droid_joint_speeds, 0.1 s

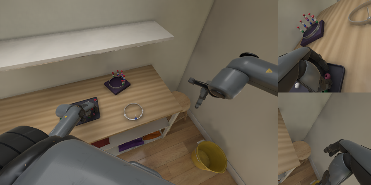R joints 70 70 -65 118 -125 81 -98, 520 -144 1073, 0 0 -100, 96 -28 0, 96, tips 17 -13 122, 29 106 123, 6 107 125, -18 107 121. L joints -35 28 12 113 41 -46 -13, 341 465 806, 0 0 -100, -100 1 0, 23, tips 17 -27 123, 25 -67 125, 6 -66 125, -13 -40 67. Torso joints 751. Camera 121 28 1500, 58 23 -78, 36 -93 0

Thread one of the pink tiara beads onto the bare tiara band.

[0.00, -0.02, 0.00, -0.02, 0.00, 0.00, 0.00, 0.00, 0.000, 0.000, 0.000, 0.000, 0.000, 0.000, 0.000, 0.000, 0.000, 0.000, 0.000, 0.000, 0.04, -0.01, -0.03, -0.08, -0.01, 0.04, -0.02, 0.76, 0.000, 0.000, 0.000, 0.000, 0.000, 0.000, 0.000, 0.000, 0.000, 0.000, 0.000, 0.000, 0.000]
